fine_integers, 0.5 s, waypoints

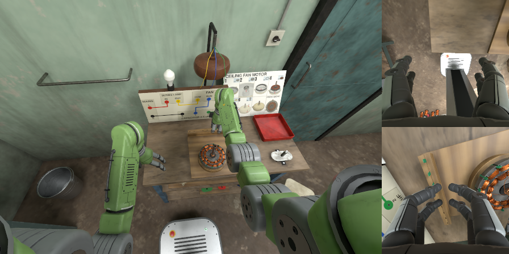R 615 -212 102, 0 3 -100, -98 22 1, 12, tips 19 -14 147, 18 14 146, -18 15 147, -18 -14 147. L 382 159 187, 0 0 -100, 0 -100 0, 126, tips 18 74 147, 18 -74 147, -18 -74 147, -18 74 147. Base. Camera 108 -8 825, 59 -6 -80, -11 -99 0
61483,-21175,10164,-19516,24337,416,1231,1866,-1435,14680,1842,1396,14624,-1842,1464,14654,-1842,-1419,14667,38155,15903,18714,-31405,-3,38,12610,1842,7399,14658,1842,-7407,14654,-1842,-7407,14654,-1842,7407,14654,0,0,0

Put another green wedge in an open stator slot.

64170,-21048,7591,-22108,22350,-14,1270,1867,-1409,14700,1842,1347,14670,-1842,1495,14652,-1842,-1494,14660,38119,15923,18705,-31414,-3,45,12610,1842,7400,14657,1842,-7407,14654,-1842,-7407,14654,-1842,7408,14653,-8,6,1
